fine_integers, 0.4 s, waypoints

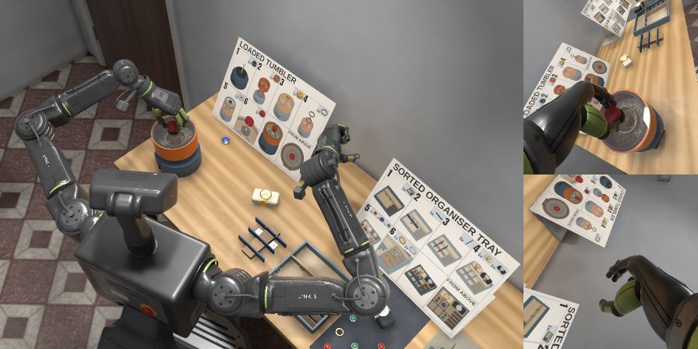R 500 -329 357, 64 -54 -55, 64 77 0, 46, tips 15 16 124, 24 77 125, 6 77 126, -10 40 66, -21 39 60. L 475 225 187, 3 -3 -100, -24 97 -3, 29, tips 16 -26 124, 24 -68 125, 6 -71 125, -10 -42 56, -22 -41 51. Base. Camera -410 -533 1522, 51 26 -82, 44 -90 -1
49964,-32930,35690,7441,20449,-4051,4567,1478,1648,12433,2394,7719,12529,616,7711,12562,-977,4037,6614,-2134,3864,5986,47549,22530,18687,-3836,30962,-503,2885,1555,-2611,12395,2409,-6850,12544,595,-7142,12479,-1020,-4203,5618,-2164,-4145,5117,0,0,0

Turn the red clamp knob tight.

49950,-32953,35724,7483,20490,-4001,4541,1541,1631,12507,2395,7770,12528,614,7706,12558,-980,4043,6593,-2093,3913,5951,47549,22530,18687,-6242,30529,-532,3338,1639,-2274,12414,2437,-7095,12528,577,-7447,12481,-951,-4158,5634,-2092,-4046,5185,9,16,5
